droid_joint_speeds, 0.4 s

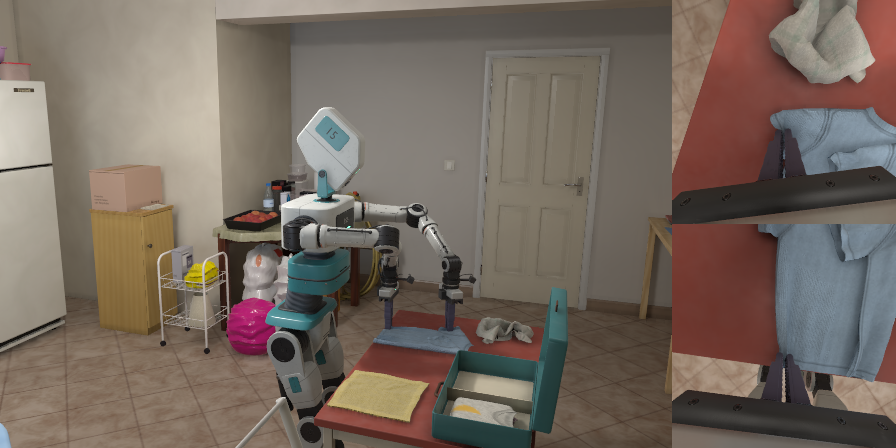R joints 91 -10 -120 96 -92 59 -73, 299 85 14, 1 0 -100, -1 -100 0, 6. L joints 89 21 -120 73 98 -61 83, 529 147 14, 0 1 -100, 54 -84 0, 5. Torso joints 386. Base. Camera 860 -2086 895, -33 92 -21, 94 34 0

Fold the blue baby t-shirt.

[0.05, 0.15, 0.03, 0.18, -0.07, -0.10, 0.04, 0.94, 0.08, 0.01, 0.07, 0.07, 0.03, -0.12, -0.25, 0.95, 0.000, 0.000, 0.000, 0.000]
